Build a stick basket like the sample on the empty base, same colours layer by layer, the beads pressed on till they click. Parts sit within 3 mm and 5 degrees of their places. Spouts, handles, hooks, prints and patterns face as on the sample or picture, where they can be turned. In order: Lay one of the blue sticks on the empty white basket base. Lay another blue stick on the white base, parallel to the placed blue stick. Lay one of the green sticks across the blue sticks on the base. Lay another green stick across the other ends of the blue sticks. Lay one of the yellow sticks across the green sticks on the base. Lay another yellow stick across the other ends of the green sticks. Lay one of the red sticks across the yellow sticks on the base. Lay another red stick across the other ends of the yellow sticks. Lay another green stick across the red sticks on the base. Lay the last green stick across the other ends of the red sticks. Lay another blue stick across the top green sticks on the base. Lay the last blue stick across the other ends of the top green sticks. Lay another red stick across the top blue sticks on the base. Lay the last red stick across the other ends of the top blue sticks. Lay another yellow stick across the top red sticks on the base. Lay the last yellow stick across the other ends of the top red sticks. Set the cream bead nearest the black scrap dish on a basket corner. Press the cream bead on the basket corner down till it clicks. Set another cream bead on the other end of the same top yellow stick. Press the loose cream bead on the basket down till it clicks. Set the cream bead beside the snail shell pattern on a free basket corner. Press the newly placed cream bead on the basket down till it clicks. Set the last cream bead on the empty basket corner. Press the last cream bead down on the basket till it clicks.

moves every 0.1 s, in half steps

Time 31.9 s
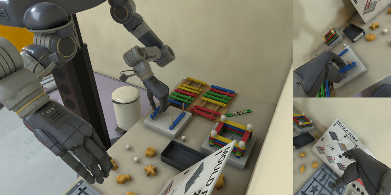C536 R462585320500600500590500457096t515488623i521606624m504606625r487607622l472604602e381580354 L502640423500600500421500561014t515468624i523439625m506439625r490460564l479461558e515617504

L500528502
L500516502
hold
hold
Lt500499500i500501500
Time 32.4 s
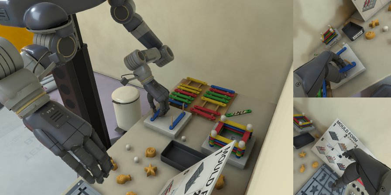C536 R462585320500600500590500457096t515488623i521606624m504606625r487607622l472604602e381580354 L502643423500600500421500561014t515468625i523439625m506439625r490460564l479461558e514618506

hold
Lt500501500i500499500m500499500
Lt500502500i500498500m500497500
Lt500504500i500496500m500496500
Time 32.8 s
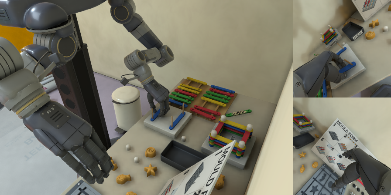C536 R462585320500600500590500457096t515488623i521606624m504606625r487607622l472604602e381580354 L502643423500600500421500561016t515469625i523438625m506437625r490460564l479461558e514618506

Li500497500
hold
Lt500502500
L498498502
L498488502
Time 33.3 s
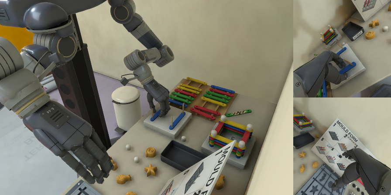C536 R462585320500600500590500457096t515488623i521606624m504606625r487607622l472604602e381580354 L502642423500600500421500561022t515473625i523435625m506435625r490460564l479461558e514618506

L498476502r500500501
L500460504500506500500t500499500l500500501
L500448504500512500500r500500501
L500438502500524500500r500500501e531474488
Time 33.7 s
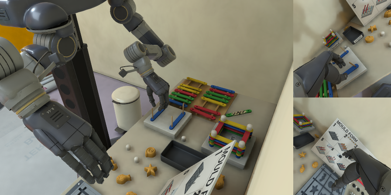C536 R462585320500600500590500457096t515488623i521606624m504606625r487607622l472604602e381580354 L502633423500600500425500567022t515472625i523435625m506435625r490460565l479461559e516616504

L502436506500536500500e538468501
L513444519500546500500e533470535
L526456532500552500500
L535474545500556500500
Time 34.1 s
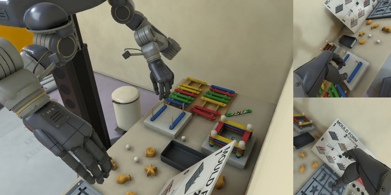C536 R462585320500600500590500457096t515488623i521606624m504606625r487607622l472604602e381580354 L506622427500600500454500589021t515472625i523435625m506435625r490460566l479461559e523610510

L540492551500560500500
L542502553500564500500
L542504553500566500500
L542504551500564502500
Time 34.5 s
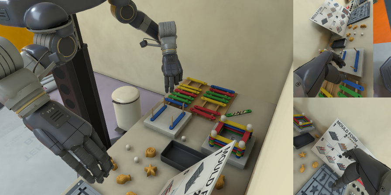C536 R462585320500600500590500457096t515488623i521606624m504606625r487607622l472604602e381580354 L516622438501600500500500600021t515472625i523435625m506435625r490460566l479461559e521605532

L540508549500562502500
L531526541500560500500
L522546530500556500500
L511554517500550500500
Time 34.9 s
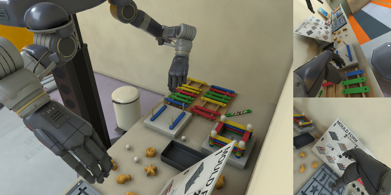C536 R462585320500600500590500457096t515488623i521606624m504606625r487607622l472604602e381580354 L523629446500600500542500591021t515472625i523435625m506435625r490460566l479461559e519602539

L502550506500542500500
L498538502500530498500
L498526502500518498500e506498494
L498514502
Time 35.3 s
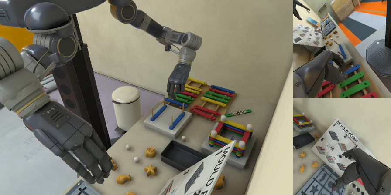C536 R462585320500600500590500457096t515488623i521606624m504606625r487607622l472604602e381580354 L523637446500600500559500581021t515472625i523435625m506435625r490460566l479461559e520603537

L498504502500502500500
hold
hold
L511504517t500498500i500501500m500501500
L520512532r500500499
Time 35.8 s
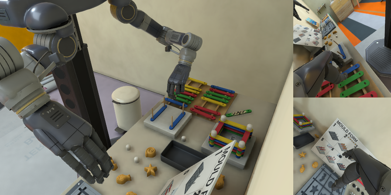C536 R462585320500600500590500457096t515488623i521606624m504606625r487607622l472604602e381580354 L524638447500600500559500581021t515471625i523435625m506435625r490460566l479461559e520603538

L518524531r499500500
L512534523t500498500i500501500m500501500r500500499
L507532513r500499500
L502522504
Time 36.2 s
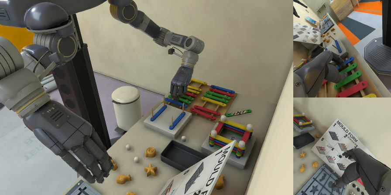C536 R462585320500600500590500457096t515488623i521606624m504606625r487607622l472604602e381580354 L527644452500600500559500581017t515469625i523437625m506436625r490460565l479461559e516605541

L500516500i500501500m500501500r500500501
L498512500m500501500
hold
L498502500
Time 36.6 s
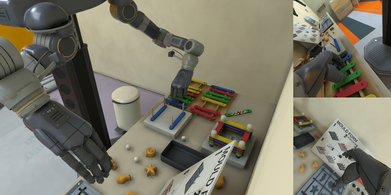C536 R462585320500600500590500457096t515488623i521606624m504606625r487607622l472604602e381580354 L527647452500600500559500581016t515469625i523437625m506438625r490460566l479461559e515606540

hold
hold
hold
Lt500495500i500504500m500504500
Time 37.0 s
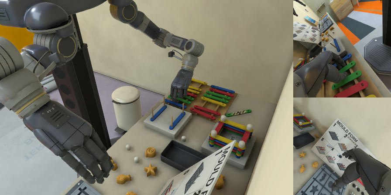C536 R462585320500600500590500457096t515488623i521606624m504606625r487607622l472604602e381580354 L527647451500600500559500581016t515469625i523438625m506438625r490460566l479461559e515606540

Li500505500
Lt500499500i500503500m500505500
Lt500498499i500500499m500500499r500500499
L500498502
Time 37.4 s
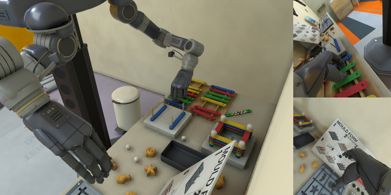C536 R462585320500600500590500457096t515488623i521606624m504606625r487607622l472604602e381580354 L527647451500600500559500581013t515468625i524439625m506440625r490460566l479461559e515606540

L500480504l500500499
L498456502r500500499e518480503
L498430502e528468502
L498412500e534464499
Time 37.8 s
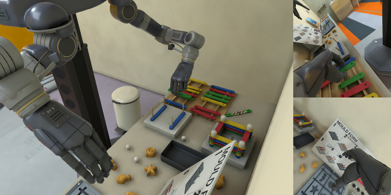C536 R462585320500600500590500457096t515488623i521606624m504606625r487607622l472604602e381580354 L527635452500600500559500581014t515467625i524438625m506439625r490460565l479461558e518602541

L494406494e539462491
L489412483e542462481
L475440456e543472461
L461472429e543484441
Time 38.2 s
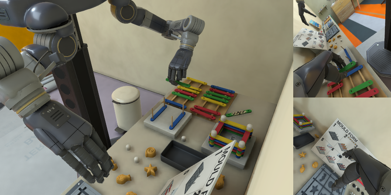C536 R462585320500600500590500457096t515488623i521606624m504606625r487607622l472604602e381580354 L523619444500600500559500581014t515467625i524438625m506439625r490460565l479461558e527594536

L456490416e540490431
L455498414e534492426
L454500416e528492422
L454500416e523492418
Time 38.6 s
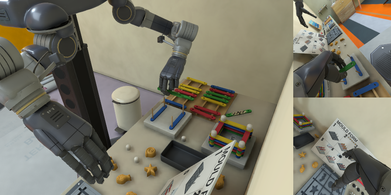C536 R462585320500600500590500457096t515488623i521606624m504606625r487607622l472604602e381580354 L513619425500600501559499581014t515467625i524438625m506439625r490460565l479461558e535592519

L454502416e517492417
L458506422e510492423
L468514443
L481520466
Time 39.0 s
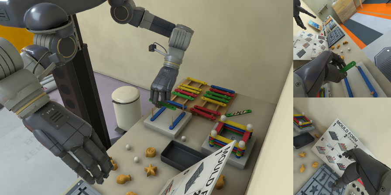C536 R462585320500600500590500457096t515488623i521606624m504606625r487607622l472604602e381580354 L505621410500600501559499581014t515467625i524438625m506439625r490460565l479461558e537590503

L491514487
hold
hold
hold
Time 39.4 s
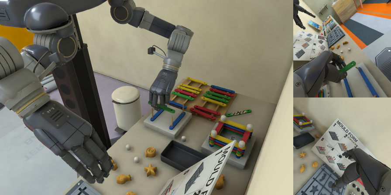C536 R462585320500600500590500457096t515488623i521606624m504606625r487607622l472604602e381580354 L504623409500600500559500581014t515467625i524438625m506439625r490460565l479461558e537591501

L502510506
L501522508500502500500
L501524508500504500500
L501522508500504500500
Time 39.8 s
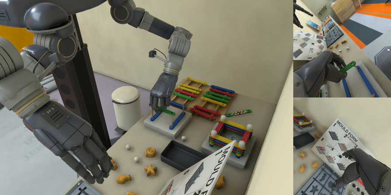C536 R462585320500600500590500457096t515488623i521606624m504606625r487607622l472604602e381580354 L505627410500600500560500580014t515467625i524438625m506439625r490460565l479461558e535593503

L500518504
L498514500
L498510500
L498506500
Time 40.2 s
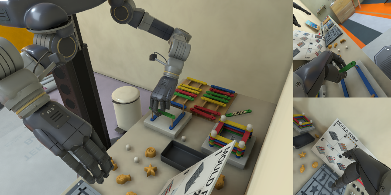C536 R462585320500600500590500457096t515488623i521606624m504606625r487607622l472604602e381580354 L505630410500600500561500579014t515467625i524438625m506439625r490460565l479461558e534595503

L498504502
L500504504
L500502504
hold
hold
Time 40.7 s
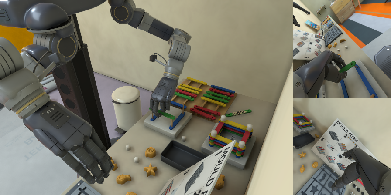C536 R462585320500600500590500457096t515488623i521606624m504606625r487607622l472604602e381580354 L505631410500600500561500580014t515467625i524438625m506439625r490460565l479461558e534596503

L498512502
L498528502
L500538502e492512505
L500540502e491512507
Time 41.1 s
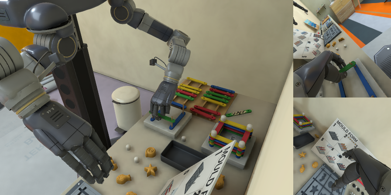C536 R462585320500600500590500457096t515488623i521606624m504606625r487607622l472604602e381580354 L504636410500600500561500579014t515467625i524438625m506439625r490460565l479461558e533598504

L500534504
L500526502
L498516502
hold
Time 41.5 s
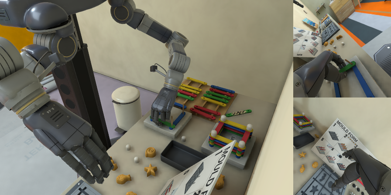C536 R462585320500600500590500457096t515488623i521606624m504606625r487607622l472604602e381580354 L504642410500600500561500580014t515467625i524438625m506439625r490460565l479461558e531600505

hold
hold
hold
L500498502
Lt500499500
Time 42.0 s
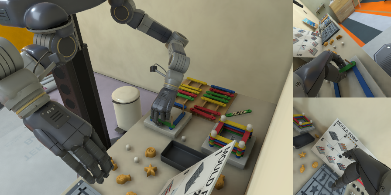C536 R462585320500600500590500457096t515488623i521606624m504606625r487607622l472604602e381580354 L504642410500600500561500580014t515467625i524438625m506439625r490460565l479461558e531600505

Lt500501500i500499500m500499500
Lt500502500i500497500m500497500
Lt500503500i500496500m500496500
Lt500504500i500498500m500498500
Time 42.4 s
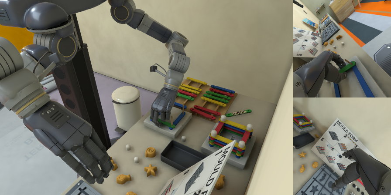C536 R462585320500600500590500457096t515488623i521606624m504606625r487607622l472604602e381580354 L504642410500600500561500580019t515470625i524435625m506436625r490460565l479461558e531600505

Lm500499500r500500501l500500501
Lt500501500
L500496502
L500478502
L500454504
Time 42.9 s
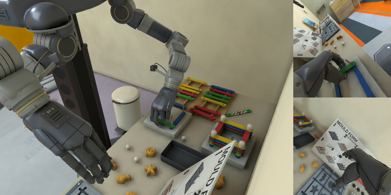C536 R462585320500600500590500457096t515488623i521606624m504606625r487607622l472604602e381580354 L505640410500600500561500580021t515472625i524435625m506435625r490460566l478461559e532600504

L500428504
L501414508e525460494
L513428533e520466522
L529450562e508484553
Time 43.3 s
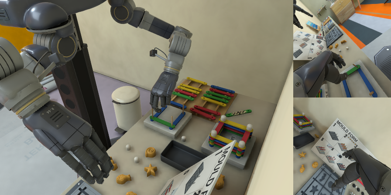C536 R462585320500600500590500457096t515488623i521606624m504606625r487607622l472604602e381580354 L506625413500600500561500580021t515472625i524435625m506435625r490460566l478461559e536593505

L540476579500498500500e494500574
L545494588e483508583
L545502590e475512582
L543504590e470510578
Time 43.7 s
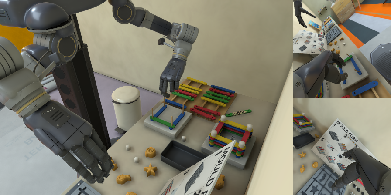C536 R462585320500600500590500457096t515488623i521606624m504606625r487607622l472604602e381580354 L516622431500600500560500580021t515472625i524435625m506435625r490460566l478461559e533594523

L543508588e466508574
L542516584500498500500e461510567
L533542569e458520553
L524566550
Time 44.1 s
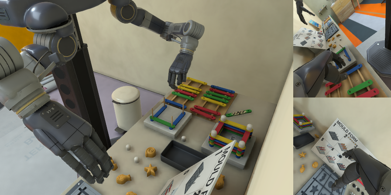C536 R462585320500600500590500457096t515488623i521606624m504606625r487607622l472604602e381580354 L525627448500600499559501581021t515472625i524435625m506435625r490460566l478461559e524597538

L516564531502500500500
L507546517
L502522506
L500506502
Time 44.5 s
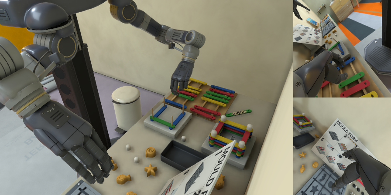C536 R462585320500600500590500457096t515488623i521606624m504606625r487607622l472604602e381580354 L527637452500600500559500581021t515472625i524435625m506435625r490460566l478461559e519602541

hold
hold
L509504517t500498499i500499500
L518512529500502500500t500497499
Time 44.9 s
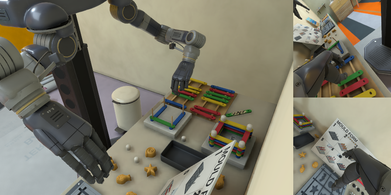C536 R462585320500600500590500457096t515488623i521606624m504606625r487607622l472604602e381580354 L529638454500600500559500581020t515471624i524435625m506435625r490460566l478461559e518602542

L518526529t500499500i500501500m500501500
L512534521t500499500i499500500m499500500
L507530511i499500500m500499500r500500499l500500499
L500522502i500499500m500499500e496502500
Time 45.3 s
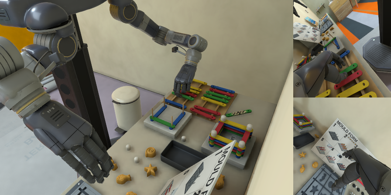C536 R462585320500600500590500457096t515488623i521606624m504606625r487607622l472604602e381580354 L532645458500600500560500580019t515469624i523435625m506435625r490460565l478461559e515604543

L498516500i501500500
L498512500m500501500
L496508500l501500500
hold
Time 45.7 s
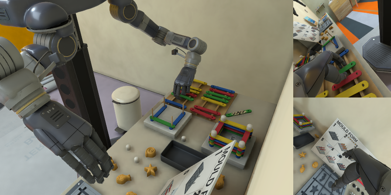C536 R462585320500600500590500457096t515488623i521606624m504606625r487607622l472604602e381580354 L531647457500600500560500580019t515469624i524435625m506436625r490460565l479461558e514604543

hold
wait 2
Lt500497500i500504500m500504500r500500501l500500501
hold
Lt500497500i500504500m500504500
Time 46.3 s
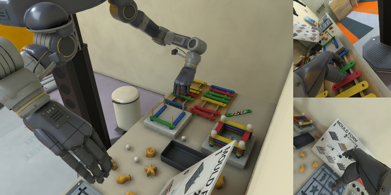C536 R462585320500600500590500457096t515488623i521606624m504606625r487607622l472604602e381580354 L531647457500600500560500580014t515468624i524438625m506439625r490460566l479461559e514604543

Lt500501500m500499500
Lt500499500i499500500m500499500
Lr500500499l500500499
L500488502m500501500
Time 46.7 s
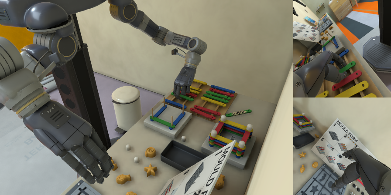C536 R462585320500600500590500457096t515488623i521606624m504606625r487607622l472604602e381580354 L531647457500600500560500580015t515468624i523438625m506438625r490460565l479461559e514604543

L498466500
L496440496i500501500
L495418490m500501500e534468497
L490408479e543462491
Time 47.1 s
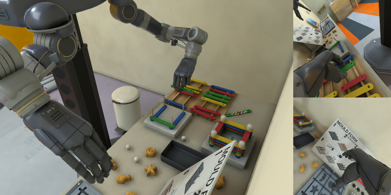C536 R462585320500600500590500457096t515488623i521606624m504606625r487607622l472604602e381580354 L531632455500600500560500580014t515468625i523438626m506439625r490460565l479461558e519600543

L484408469e548460478
L476428452e547468464
L467458429500498500500e546478445
L463484415e541488433
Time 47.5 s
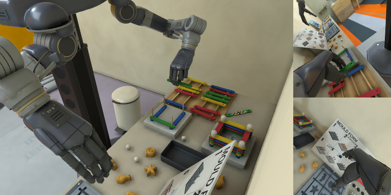C536 R462585320500600500590500457096t515488623i521606624m504606625r487607622l472604602e381580354 L524619442500600500559500581014t515468625i523438626m506439625r490460565l479461558e529593535

L461498411e536492427
L466508425e523498438
L476518450e509506459
L486520475e502510480
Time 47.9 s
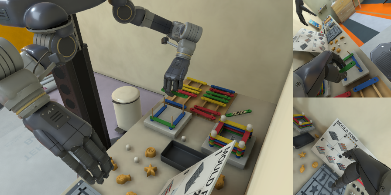C536 R462585320500600500590500457096t515488623i521606624m504606625r487607622l472604602e381580354 L518622428500600501559499581014t515468625i523438626m506439625r490460565l479461558e534592521

hold
hold
hold
hold
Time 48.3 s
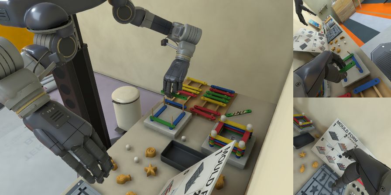C536 R462585320500600500590500457096t515488623i521606624m504606625r487607622l472604602e381580354 L518622427500600500559500581014t515468625i523438626m506439625r490460565l479461558e534593520

L500512504500502500500
L501522508500504500500
L501524510498506500500
L501522508498506500500
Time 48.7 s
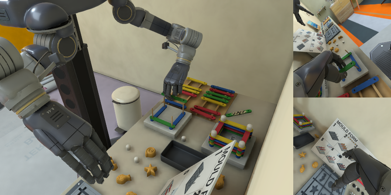C536 R462585320500600500590500457096t515488623i521606624m504606625r487607622l472604602e381580354 L518627428500600499562500579014t515468625i523438626m506439625r490460565l479461558e533595521

L500520504500504500500
L496516500
L496510498
L498506500
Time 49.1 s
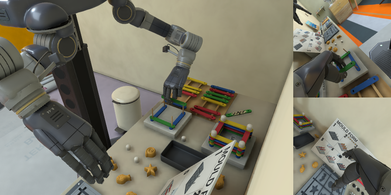C536 R462585320500600500590500457096t515488623i521606624m504606625r487607622l472604602e381580354 L518630428500600500563500578014t515468625i523438626m506439625r490460565l479461558e532596521

hold
L500502504
L500502504
hold
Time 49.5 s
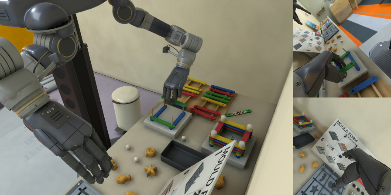C536 R462585320500600500590500457096t515488623i521606624m504606625r487607622l472604602e381580354 L518631428500600500563500578014t515468625i523438626m506439625r490460565l479461558e532597521

hold
L498512502
L498528502
L500538502
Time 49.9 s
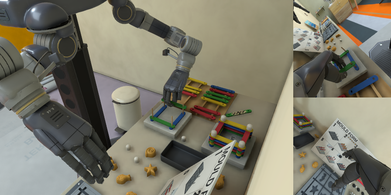C536 R462585320500600500590500457096t515488623i521606624m504606625r487607622l472604602e381580354 L518635428500600500563500578014t515468625i523438626m506439625r490460565l479461558e530598521

L500540502e490512503
L500536502e492508503
L500528502
L498514504
